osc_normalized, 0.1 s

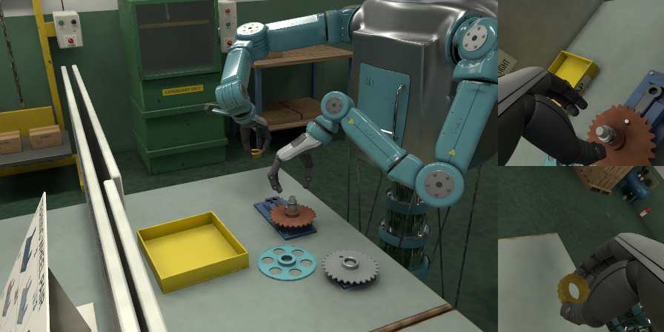R 393 -209 129, -1 0 -100, -88 -48 1, 35, tips 14 22 124, 21 73 125, 4 71 125. L 395 25 124, 0 0 -100, -97 26 0, 53, tips 15 -13 125, 21 -80 126, 4 -80 125. Base. Camera 880 951 624, -34 -85 -39, -92 39 -3

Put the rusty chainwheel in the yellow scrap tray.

[0.000, 0.000, 0.000, 0.000, 0.000, 0.000, 0.58, 0.000, 0.000, 0.000, 0.000, 0.000, 0.000, 0.000, 0.000, 0.000, -0.001, -0.003, 0.000, 0.000, 0.000, 0.000, -0.10, 0.000, 0.000, 0.000, 0.000, 0.000, 0.000, 0.000, 0.000, 0.000, 0.000, 0.000, 0.000]
